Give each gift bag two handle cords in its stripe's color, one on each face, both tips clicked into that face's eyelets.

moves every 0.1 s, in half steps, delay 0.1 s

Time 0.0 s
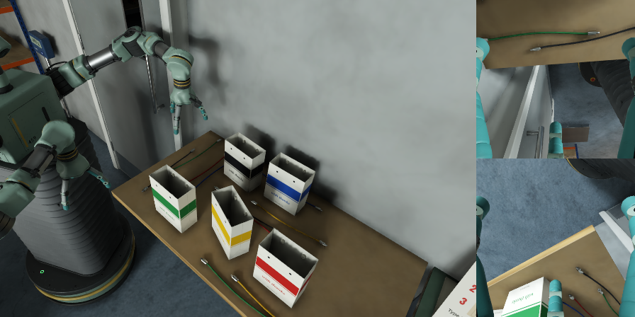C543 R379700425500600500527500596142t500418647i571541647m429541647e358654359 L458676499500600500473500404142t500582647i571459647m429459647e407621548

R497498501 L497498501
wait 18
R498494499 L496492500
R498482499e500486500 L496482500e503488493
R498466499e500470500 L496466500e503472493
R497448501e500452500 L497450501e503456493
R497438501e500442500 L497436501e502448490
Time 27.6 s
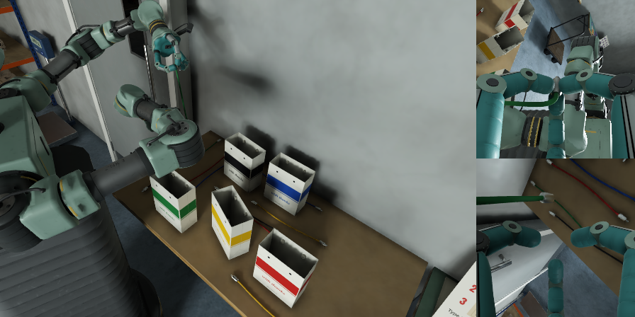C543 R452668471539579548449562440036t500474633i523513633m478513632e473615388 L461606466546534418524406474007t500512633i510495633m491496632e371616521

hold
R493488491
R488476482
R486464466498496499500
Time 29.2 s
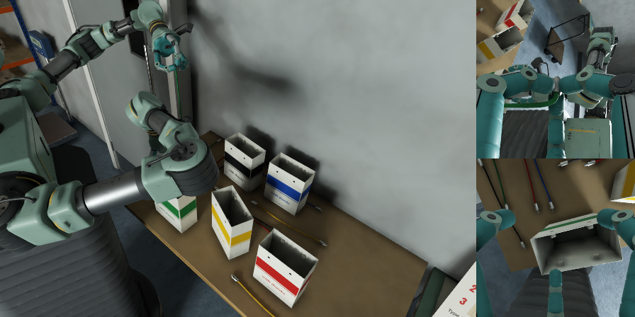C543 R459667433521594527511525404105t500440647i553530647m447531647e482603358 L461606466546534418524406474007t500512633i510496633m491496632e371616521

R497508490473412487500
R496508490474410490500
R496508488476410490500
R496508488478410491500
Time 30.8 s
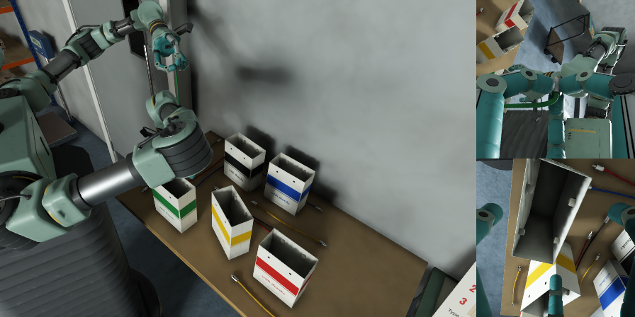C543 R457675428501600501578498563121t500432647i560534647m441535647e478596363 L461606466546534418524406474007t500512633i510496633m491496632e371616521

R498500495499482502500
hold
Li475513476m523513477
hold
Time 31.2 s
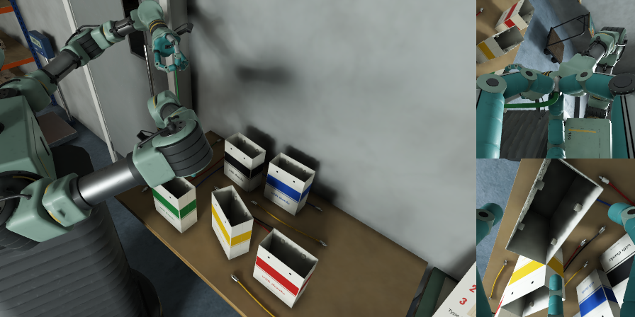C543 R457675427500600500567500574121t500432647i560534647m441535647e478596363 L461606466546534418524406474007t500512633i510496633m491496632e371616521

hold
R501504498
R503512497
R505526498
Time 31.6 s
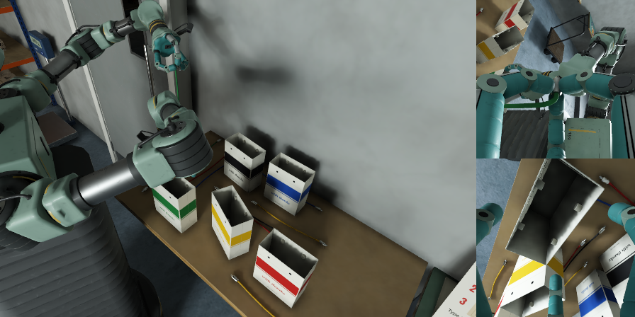C543 R457675427500600500567500574121t500432647i560534647m441535647e478596363 L461606466546534418524406474007t500513633i510496633m491496632e371616521

R506538496
R503554497500498500500
R501568496t500506500i497498500m504498500
R499580497t500507500i496498500m504497500
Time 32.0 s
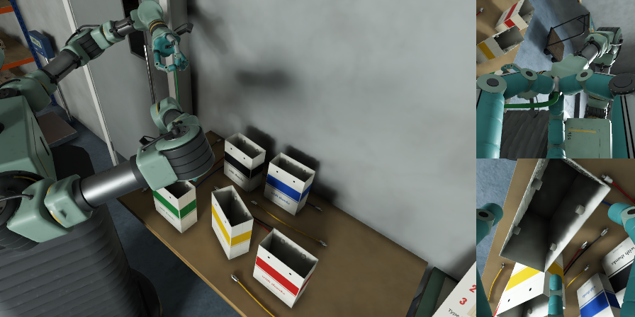C543 R458681427500600500567500574121t500432647i560534647m441535647e480600364 L461606466546534418524406474007t500512633i510495633m491496632e371616521

R499584497i496498500m504497500
R499570497t500502500i496498500m504497500
R500552496i496498500m505497500
R500526496t500501500i496498500m505497500
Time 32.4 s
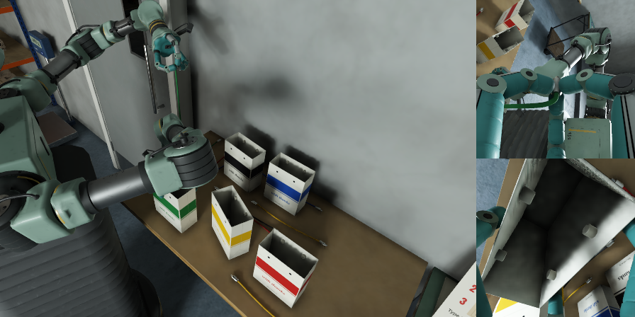C543 R458696427500600500566501575110t500438647i555532647m445531646e481609367 L461606466546534418524406474007t500512633i510495633m491496632e371616521

Rt500502500i496497500m505497500
R497500497t500503500i496497500m505497500
Rt500503500i496497500m505497500
Rt500499500i496497500m501500500
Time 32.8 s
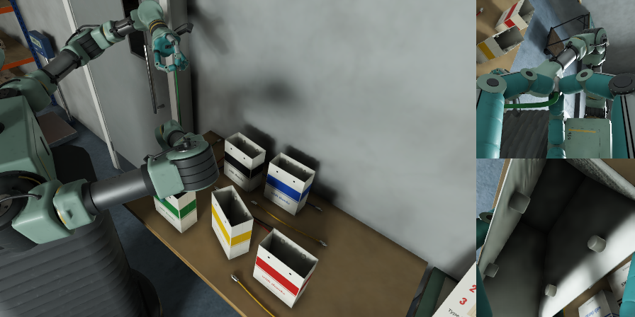C543 R458699427500600500566500575101t500439646i551529647m451528646e482611367 L461606466546534418524406474007t500512633i510495633m491496632e371616521

Ri496497500m499500500
Ri495497500
hold
Rt500503500i499500500m501500500
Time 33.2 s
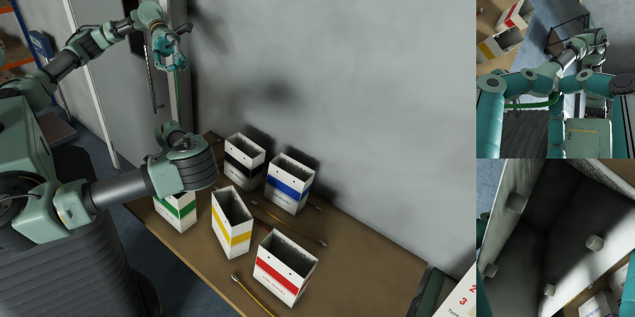C543 R458699427500600500566500575099t500438646i547527646m452528646e482611367 L461606466546534418524406474007t500512633i510495633m491496632e371616521

Rt500508500i496497500m506497500
Rt500512500i491494499m512493499
Rt500513500i487491499m514491499
R499496497t500513500m510492499
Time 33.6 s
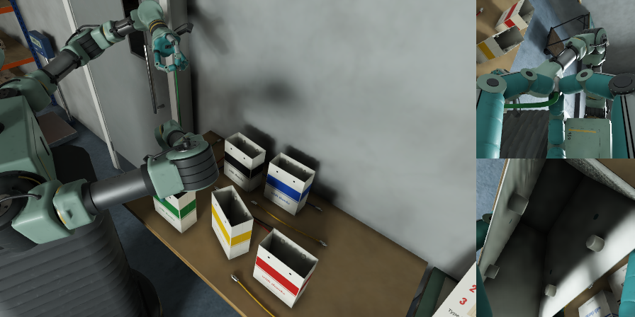C543 R458699427500600500566500575092t500441646i544527646m456527646e482611367 L461606466546534418524406474007t500513633i510495633m491496632e371616521

R499492497500502500500t500516499i490490498m508491499
R501476498500504500500t500516499i493491498
R504458500501508498500t500514499m505492499
R510434502505520498500i496491499m504491499
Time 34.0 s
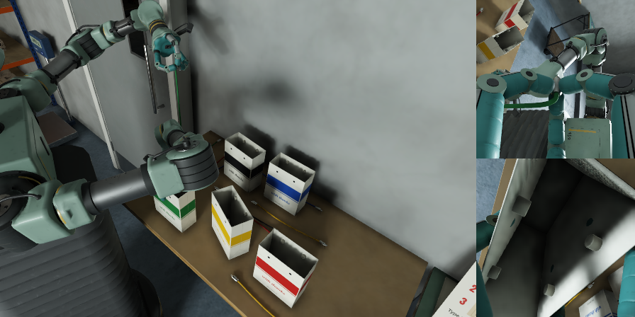C543 R458698427500600500567500574081t500444646i537524646m462525646e482611367 L461606466546534418524406474007t500513633i510495633m491496632e371616521

R517416507509534495500
R526402510513554494500
R535398514516566493500
R539398516519574495500
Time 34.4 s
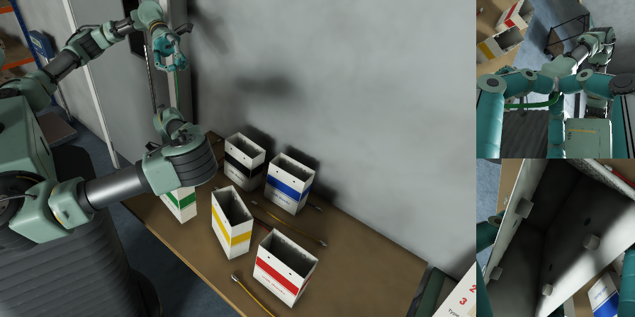C543 R461686429502600504579496561078t500446646i537522646m462522646e481603363 L461606466546534418524406474007t500512633i510495633m491496632e371616521

R540398518521576496500
R540398518522578498500i497492499
R542398519523578501500
R541398516525578503500
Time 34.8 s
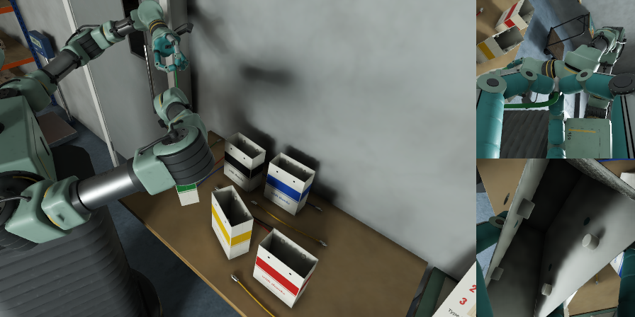C543 R468668432509599513597489520076t500447646i537521646m462521646e479595357 L461606466546534418524406474007t500512633i510495633m491496632e371616521

R541398516526576504500
R541398516528576505500
R540398518530576506500
R540398518531574508500
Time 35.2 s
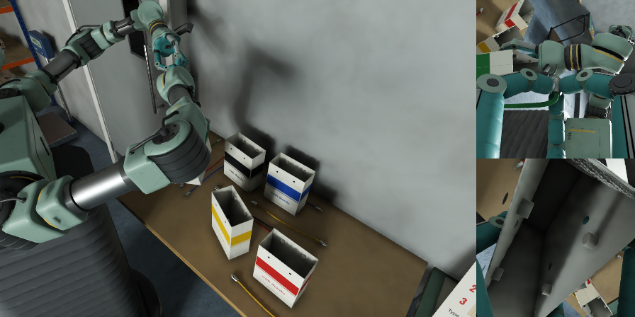C543 R476651436515596522596492473076t500447646i537520646m463521646e477589353 L461606466546534418524406474007t500512633i510495633m491496632e371616521

R540398518532574511500
R538400518532570513500
R535402520532566513500
R522410526527556513500t500511499m502494499
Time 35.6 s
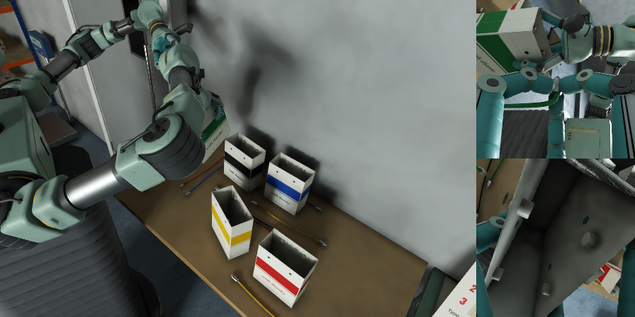C543 R483634440521592532574506433076t500447646i537520646m463521646e475584351 L461606466546534418524406474007t500512633i510495633m491496632e371616521

R508420533522544511500
R491434544513526505500
R479446548507514503500
R474460543
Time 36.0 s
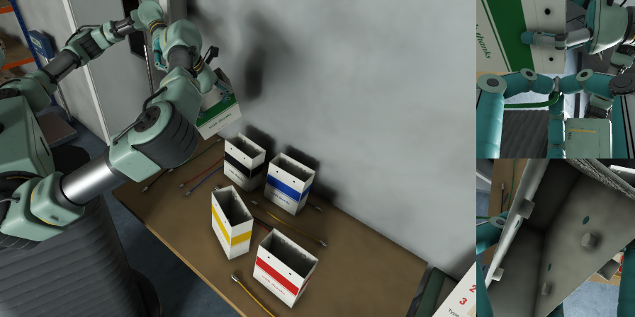C543 R486620446525589538552521417075t500448646i537520646m462521646e472580354 L461606466546535418524406474007t500512633i510495633m491496632e371616521

R478470532
R487482516
R493490506
hold
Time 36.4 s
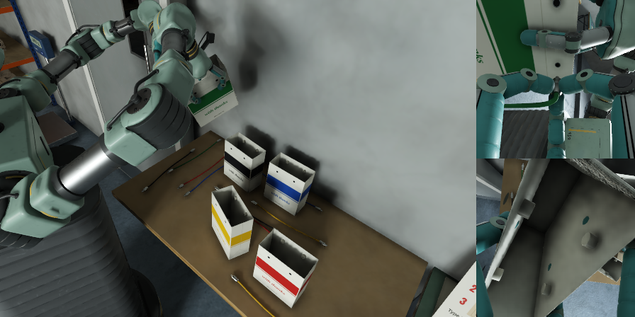C543 R483614453526589538550522416075t500448646i537520646m462520646e468577361 L461606466546534418524406474007t500512633i510495633m491496632e371616521

hold
hold
hold
hold
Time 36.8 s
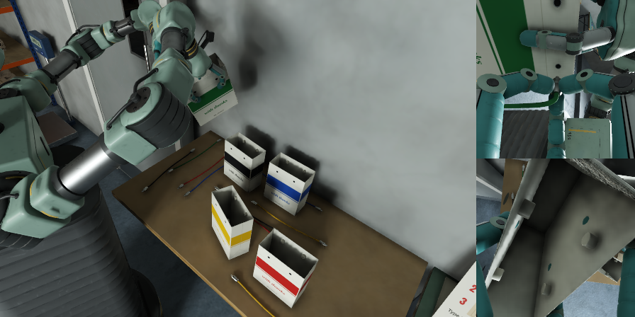C543 R483614453526589538550522416075t500448646i537520646m462520646e468576362 L461606466546534418524406474007t500512633i510495633m491496632e371616521

hold
hold
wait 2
R498496495 L500498494498500499500
L502500490497498497500
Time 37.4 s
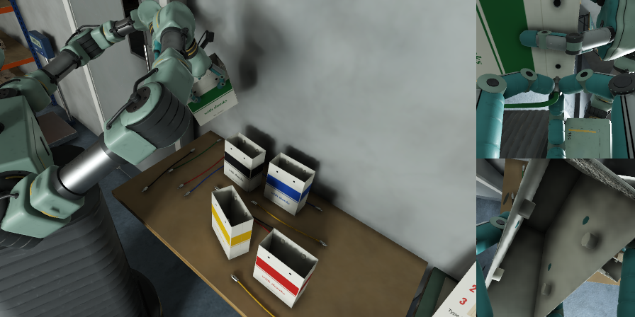C543 R482614454526589538550522416075t500448646i537520646m462520646e468577362 L461606466546534418524406474007t500512633i510495633m491496632e371616521

L507504483493494495500
L509506478490492492500
Rm501495500 L509506478
L507504481493496495500
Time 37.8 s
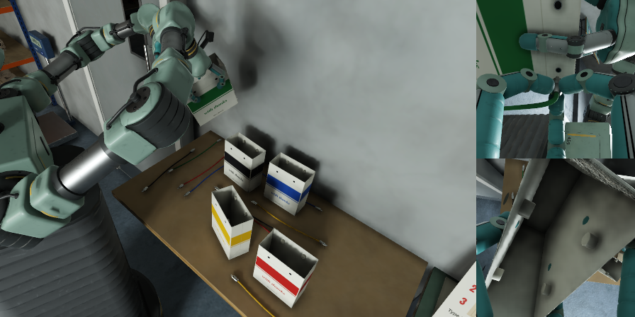C543 R482614453526589538550522416075t500448646i537520646m462520646e468576361 L462606464549531418522405478007t500512633i510495633m491496632e370618521

L505502483497498497500
L504500484
L503500486
L503498488
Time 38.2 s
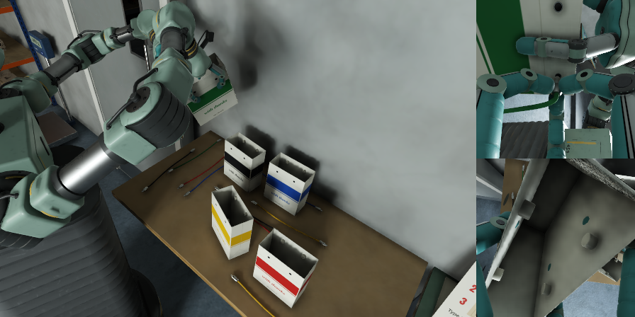C543 R482614453526589538550522416075t500448646i537520646m462520646e468576361 L464607462551527418520404481007t500512633i510495633m491496632e370620522

hold
L500498494
hold
hold
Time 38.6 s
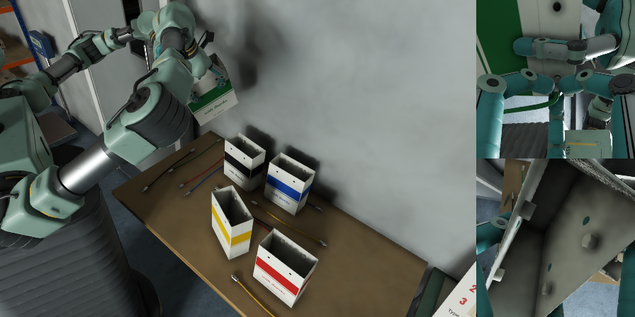C543 R482614453526589538550522416075t500448646i537520646m462521646e468576361 L464607461551527418520404481007t500513633i510495633m491496632e371620521

L501500492
R498498495500502500500 L502500490
R498498495502504501500 L506500485
R497498492501508503500 L507502481
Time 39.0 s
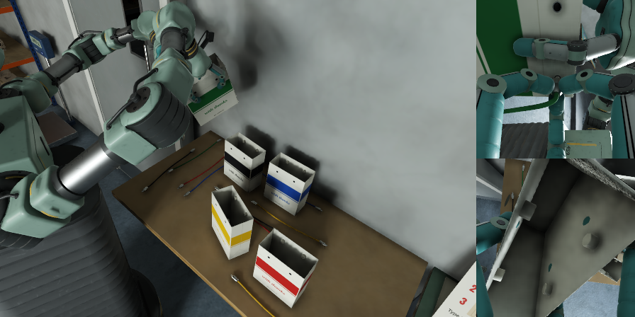C543 R482614453526589538550522416075t500449646i537520646m462521646e468576361 L464608461551527418520404481007t500513633i510495633m490496632e371620521

R497498492503508503500 L510502476
R495498491501510503500t500516498i490490498m507489498 L510504474
R494498493503510503500 L513504473
R491496494501510503500 L514504471
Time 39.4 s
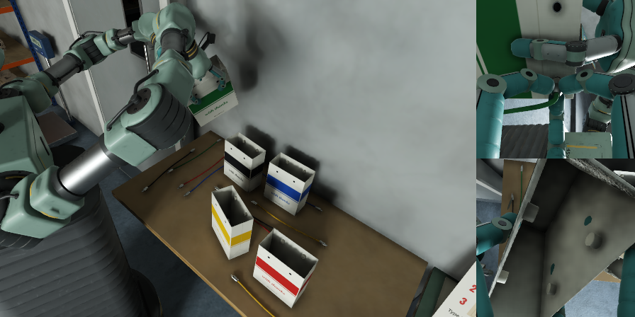C543 R483614452526589538546523414075t500451646i538522646m463525646e468577360 L466608459551527418520404481007t500513632i510495632m490496632e372620521

R491496496501508503500t500511499i489488497m505485497 L515504469
L512506470
Ri487490497m511488497 L511506472i476513477
R490494503500504500500
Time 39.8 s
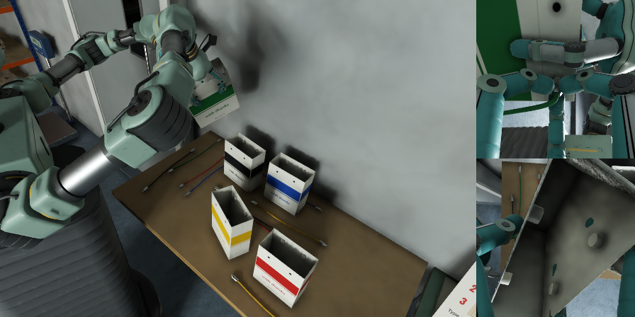C543 R483615451526589538542525413073t500454646i537523646m464526646e468577359 L467608456551527418520404481007t500513632i510495632m490496632e374620520

hold
R488494504
hold
hold
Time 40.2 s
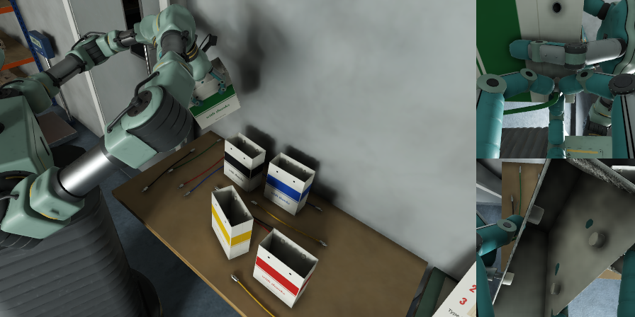C543 R483615451526589538542525413072t500455646i536525646m468529645e469577359 L468609456551527418520404481007t500513632i510495632m490496632e375621520

hold
hold
hold
hold
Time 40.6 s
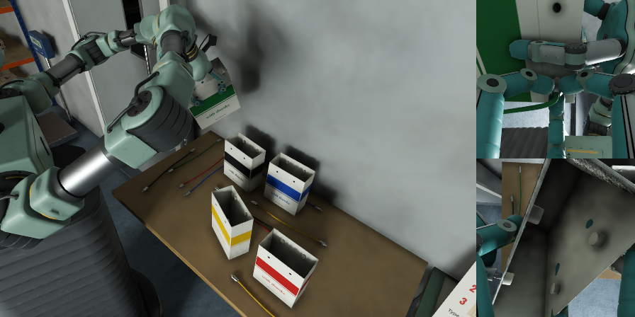C543 R483615451526589538542525413072t500455646i536525646m468529645e469577359 L468609456551527418520404481007t500513632i510495632m490496632e375621520

hold
L506502481
L506502479
L510504476
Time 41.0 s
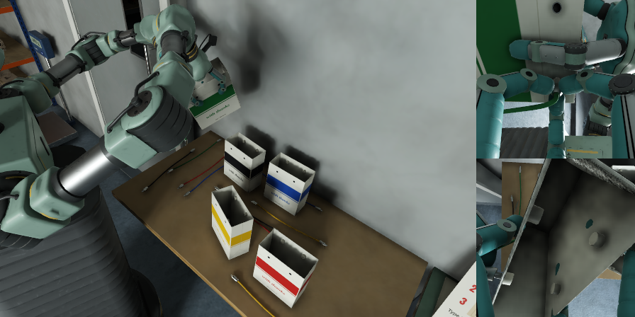C543 R483615451526589538542525412072t500455646i536525646m468529645e469577359 L468609456551527418520404481007t500513632i510495632m490496632e375621520

L510504474
hold
hold
L505502483
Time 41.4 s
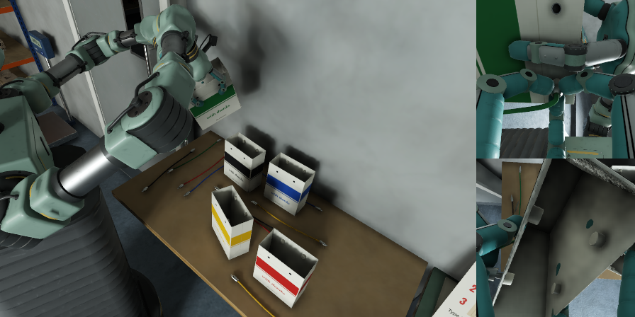C543 R483615451526589538542525413072t500456646i536525646m469530645e469577359 L468609455552527419520404481007t500512632i509494632m490496632e375620520

R487492506500502500500 L501502487
R489492506500500500500 L498500495
R489492506498500499500 L492498503
R491494505498498499500 L488494513
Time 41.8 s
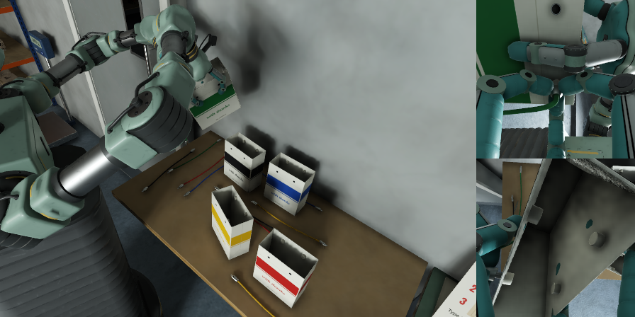C543 R483615451526589538542525413071t500456646i536525646m469530645e469577359 L468609455551527418520404481007t500512631i509494632m490495632e375621520

R492494503499498497500i490490498 L484494517
R495494502i493492499m506489499 L486492518
L488492514
R500496496500500500500i497493499m505494499
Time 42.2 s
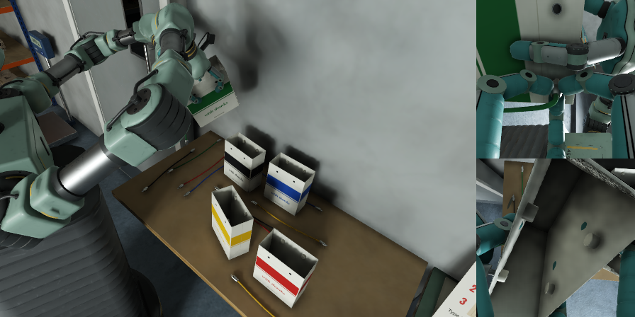C543 R482614452526589538544524414067t500452646i531522646m469523645e468577361 L466608458551527418520404481007t500512632i509494633m490496633e373621521

hold
Ri500492499m502496499
R502498494500500500500
Ri501492500m502497500 L497496501
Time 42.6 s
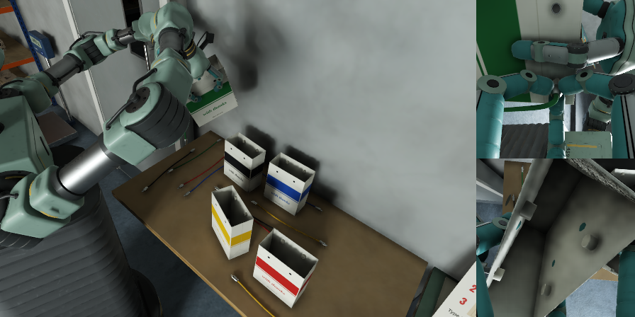C543 R482614453526589538544524414065t500450646i529521645m471522645e468576361 L465608459551527418520404481006t500512632i509494633m490496633e372621521

L496496500
Ri502491500 Lt500484488i478514478m524512478
Lt500492495i488507491m513506491
Lt500501500i499500500m501500500
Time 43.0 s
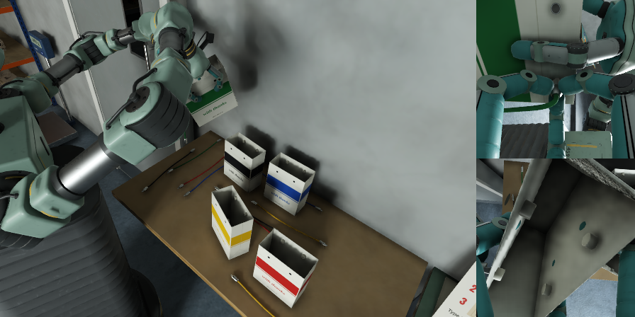C543 R482614453526589538544523414066t500450646i531520646m472522645e467576361 L465608459551527418520404481006t500512632i509494633m490496633e372621521

Lt500502500i501499500m499499500
Ri500491499m500497500 Lt500503499i502499499m497499499
Lt500503499i503498499m497498499
Lt500508500i509495499m491495499
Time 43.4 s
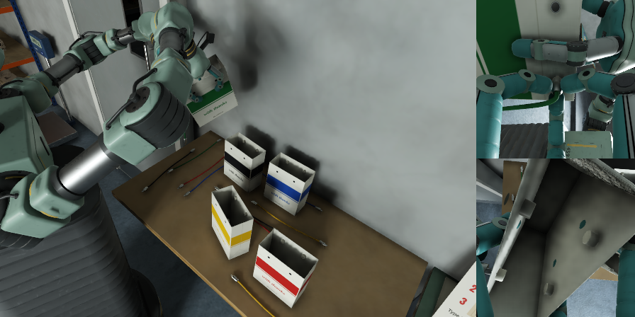C543 R482614453527589538544523413066t500450646i532519646m473523645e468576361 L465608460551527418520404481011t500515632i510493634m489495634e372621521

Rm499495500 Lt500516502i515492500m486491500
Lt500514502i515492500m486491500
Lt500509501i510495500
Lt500503500m496497500
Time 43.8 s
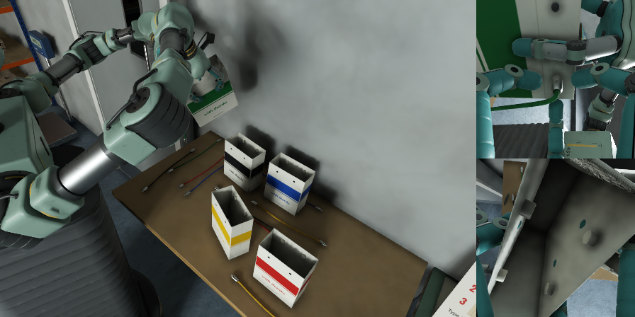C543 R482614453526589538544523414066t500450646i532519646m473523645e468576361 L465608460551527418520404481039t500529633i523486633m477487633e372621521

R500496496m498494500 Lt500501499
hold
L499498497
L498496499
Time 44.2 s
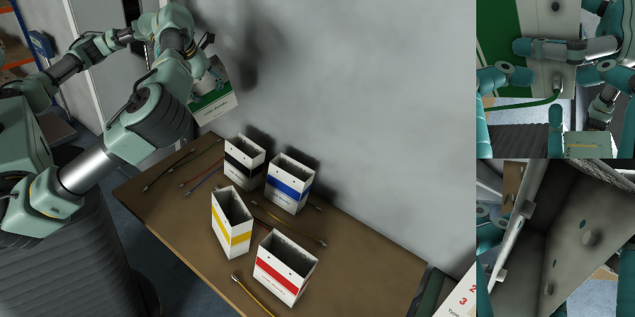C543 R482614453526589538544523414066t500450646i532519646m473522645e468576361 L465608460551527418520404481048t500532633i527484633m473485633e372621521

L492496510499500502500
L484494524
L476506533502496512500
R497496497500498500500 L472524536503492525500
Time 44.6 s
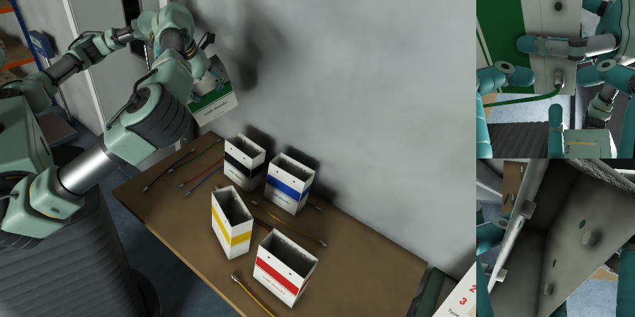C543 R482614453526589538544524414066t500450646i532519646m472522645e468576361 L464608463551527418521404481048t500532633i528484633m473485633e371621521

R498496499499496497500 L470554531506484543500
R500496500499492497500 L472582527507476559500
R502496501499492497500m498493500 L473604519508466570500
R503496499501492498500 L476616516511460575500e483470500
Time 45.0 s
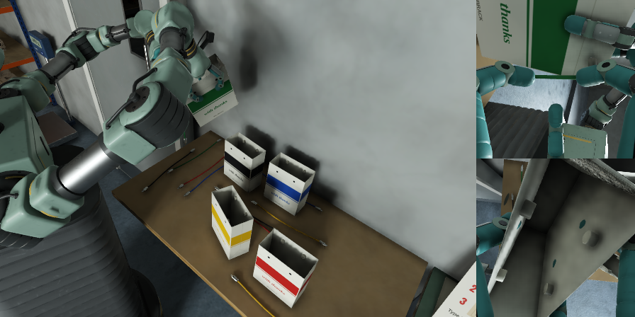C543 R482614453526589538547522415066t500450646i532519646m472522645e468576361 L459618469550542424547413482048t500532633i528484633m473485633e365619523

R501496498 L481622505513454574500e495468496
L486626497514448572500m501500500e507466492
L491628486514444566500i499501499m502501499
L494624478516442562500t500494498i492505496m508505496
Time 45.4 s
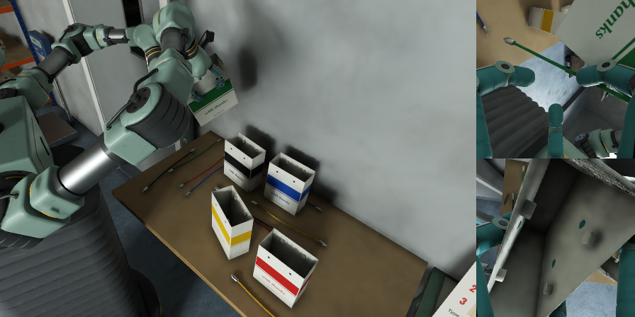C543 R483614454526589539550522416065t500450646i532519646m472521645e468577361 L456641471544568442582443496048t500532633i528484633m473484633e362614523

L496610477516446552500t500496500i497502500m503501500
L497590480514454540500t500495498i494504497m506504497
L500560485509468525500t500500501i501499502m498499502
L498532488506482513500
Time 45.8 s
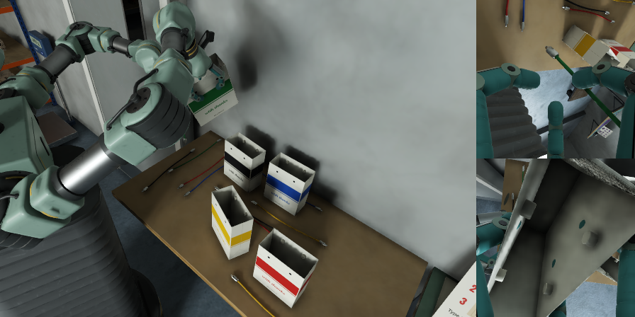C543 R483614453526589539550522416065t500450646i532519646m472521645e468577361 L455660469536584461593469519035t500527631i522488630m479488631e368610520

L498512495502492505500
hold
hold
hold
